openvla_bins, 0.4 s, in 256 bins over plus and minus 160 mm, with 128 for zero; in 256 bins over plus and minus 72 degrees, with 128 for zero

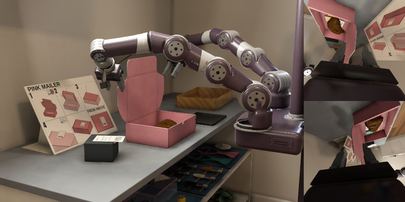R 90 -135 1970, -47 81 -34, 71 12 -69, 50. L -147 -57 1548, 17 56 81, -96 -9 27, 50. Base. Camera 1303, 0 -98 -19

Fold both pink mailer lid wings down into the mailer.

128 128 128 128 128 128 134 121 130 130 127 125 124 136 128 128 128
